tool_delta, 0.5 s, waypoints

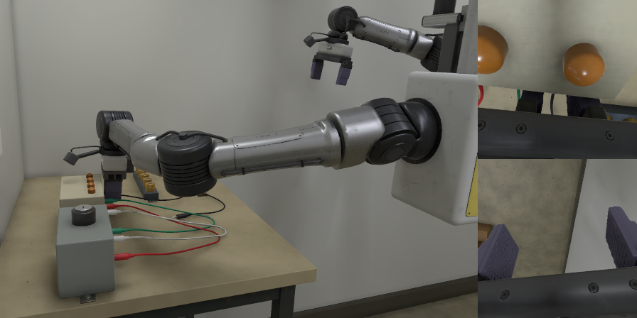R 277 47 1277, -13 99 2, -60 -10 79, 94. L -301 348 981, -5 100 -2, -36 0 93, 25. Base. Camera 405, 1 24 97, 100 -5 0

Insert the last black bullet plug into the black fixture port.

L458479475500500495500
